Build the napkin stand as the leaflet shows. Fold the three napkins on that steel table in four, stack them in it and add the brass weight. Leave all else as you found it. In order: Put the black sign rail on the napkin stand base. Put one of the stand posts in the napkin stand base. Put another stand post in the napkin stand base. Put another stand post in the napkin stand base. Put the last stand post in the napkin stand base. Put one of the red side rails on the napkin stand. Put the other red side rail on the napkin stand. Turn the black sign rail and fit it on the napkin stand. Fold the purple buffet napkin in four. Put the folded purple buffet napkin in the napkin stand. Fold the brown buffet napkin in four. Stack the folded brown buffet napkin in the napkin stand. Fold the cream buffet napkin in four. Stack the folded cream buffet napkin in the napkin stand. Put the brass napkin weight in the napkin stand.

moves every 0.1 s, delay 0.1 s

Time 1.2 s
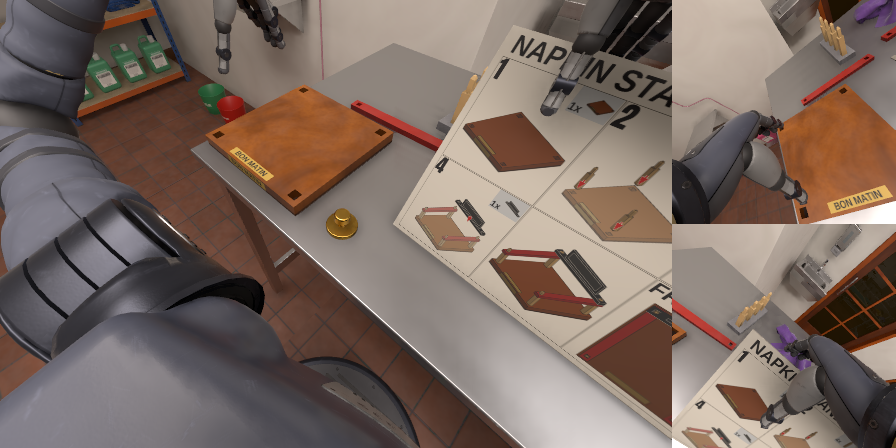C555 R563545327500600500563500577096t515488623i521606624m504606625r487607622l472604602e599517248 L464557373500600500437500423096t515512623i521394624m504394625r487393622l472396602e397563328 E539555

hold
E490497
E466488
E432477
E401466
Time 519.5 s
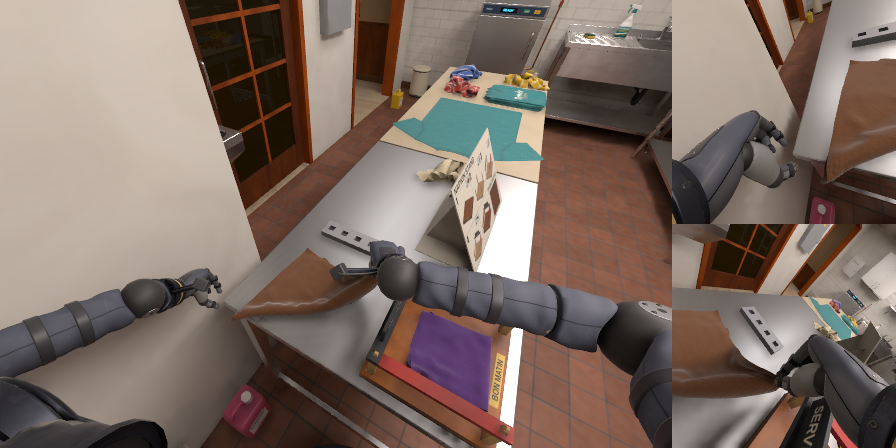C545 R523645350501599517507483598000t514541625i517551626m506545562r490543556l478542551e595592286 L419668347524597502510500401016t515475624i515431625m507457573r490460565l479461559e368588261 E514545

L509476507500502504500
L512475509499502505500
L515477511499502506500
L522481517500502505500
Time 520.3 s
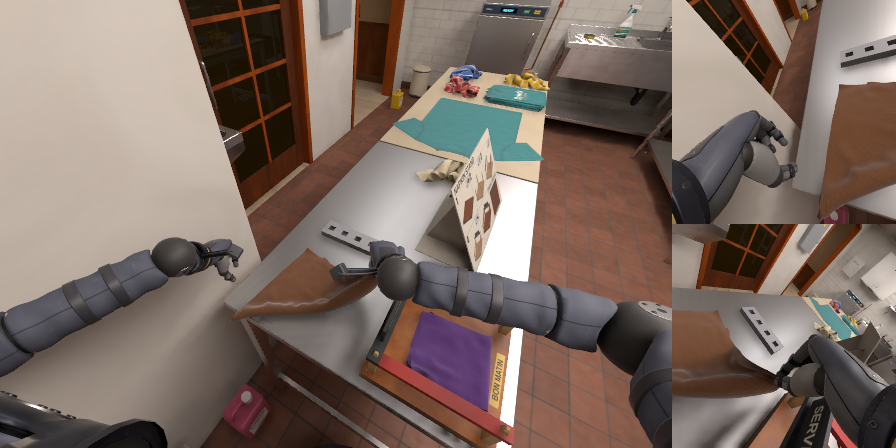C545 R523645350501599517507483598000t514541625i517551626m506545562r490543556l478542551e595592286 L434653359510599501506500400016t515475624i515431625m507457574r490460566l479461560e375598274 E514545

L538499530500502504500
L537499530500501503500
L537500530500501503500
L537501530500501504500
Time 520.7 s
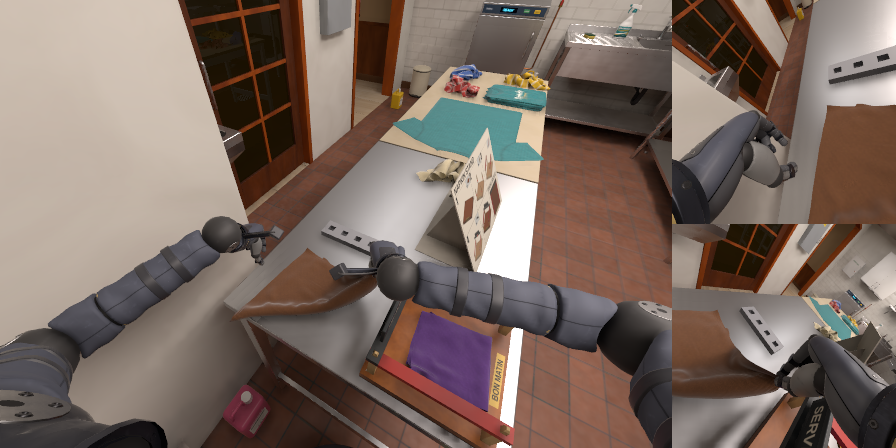C545 R523645350501599517507483598000t514541625i517551626m506545562r490543556l478542551e595592286 L450653372505600500503500400016t515475624i515431625m507457574r490460566l479461560e392611288 E514545

L536503529501501504500
L531507525501501503500
L525511520
L519515515
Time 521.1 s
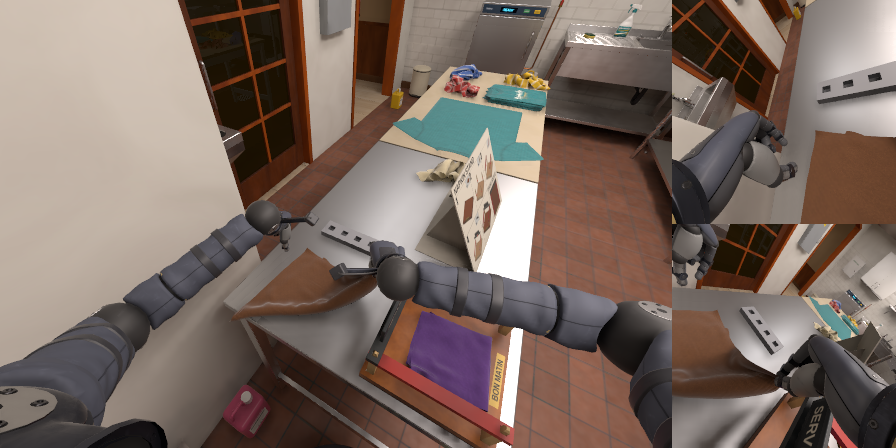C545 R523645350501599517507483598000t514541625i517551626m506545562r490543556l478542551e595592286 L463654383500600500502500400016t515475624i515431625m507457574r490460566l479461560e410615301 E514545

L516518513
L516519512
L515519511
L512515509
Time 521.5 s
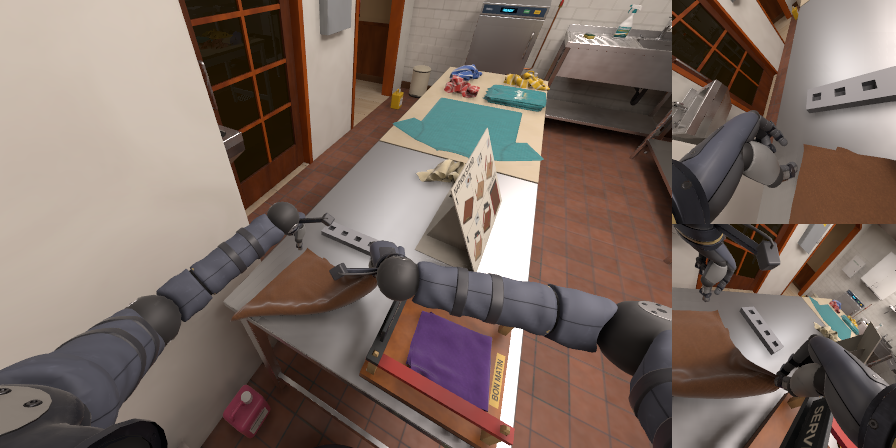C545 R523645350501599517507483598000t514541625i517551626m506545562r490543556l478542551e595592286 L473662391500600500502500400016t515475624i515431625m507457574r490460566l479461560e421617305 E514545

L508511506
L504506503
hold
hold
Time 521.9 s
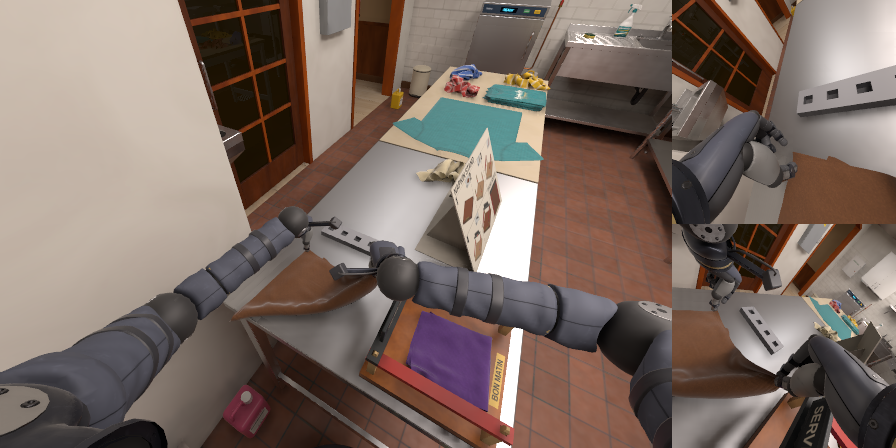C545 R523645350501599517507483598000t514541625i517551626m506545562r490543556l478542551e595592286 L477667393500600500502500400016t515475624i515431625m507457574r490460566l479461560e426618306 E514545

hold
L499502501t500497500i500502500
L499506502500499500500t500493499i501506499m500500498r500499498l500499498
L498509504500498500500t500498500i500501500m499500500r500499500l501500500
L497511504500497500500t500501500
